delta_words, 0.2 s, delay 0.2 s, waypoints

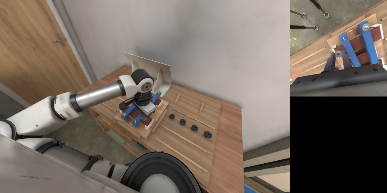R -10 425 269, 0 100 1, -66 -1 75, 22. Base. Camera 590, 0 72 69, 100 0 0

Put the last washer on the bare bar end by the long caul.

R left 45 up 3 near 1 tipnear 1 close 4 B500499500
